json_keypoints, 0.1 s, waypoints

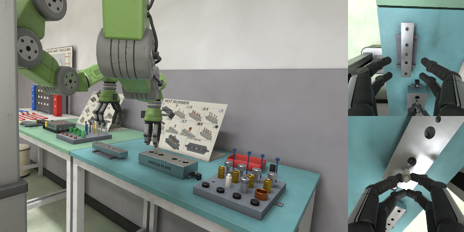R 485 104 68, 0 -1 -100, -85 -53 0, 11, tips 18 -13 146, 18 14 147, -18 5 143, -18 -5 143. L 431 337 129, 0 0 -100, 100 0 0, 60, tips 18 38 147, 18 -38 147, -18 -38 147, -18 38 147. Base. Camera -198 -546 299, 78 62 -12, 63 -78 6
{"right": {"points": [485.0, 104.4, 188.3, 498.3, 112.0, 68.2, 471.7, 95.4, 68.3], "thumb": [18.4, -12.8, 146.3], "index": [18.4, 14.5, 146.6], "middle": [-18.4, 5.2, 143.1], "ring": [-18.4, -5.0, 143.1]}, "left": {"points": [430.9, 337.0, 248.9, 471.2, 336.7, 129.0, 391.3, 336.5, 128.8], "thumb": [18.4, 37.9, 146.9], "index": [18.4, -38.0, 146.5], "middle": [-18.4, -38.0, 146.5], "ring": [-18.4, 38.0, 146.6]}, "base": [0.0, 0.0, 0.000]}

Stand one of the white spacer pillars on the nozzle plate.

{"right": {"points": [485.7, 103.4, 181.0, 494.1, 108.3, 61.0, 477.0, 97.6, 61.1], "thumb": [18.4, 7.0, 135.9], "index": [18.4, -16.3, 130.7], "middle": [-18.4, -14.0, 131.5], "ring": [-18.4, 13.8, 131.5]}, "left": {"points": [431.1, 336.1, 248.8, 471.3, 336.2, 128.9, 391.8, 336.6, 128.6], "thumb": [18.4, 38.2, 146.9], "index": [18.4, -37.8, 147.1], "middle": [-18.4, -37.8, 147.1], "ring": [-18.4, 37.6, 147.1]}, "base": [0.3, 0.0, 0.000]}
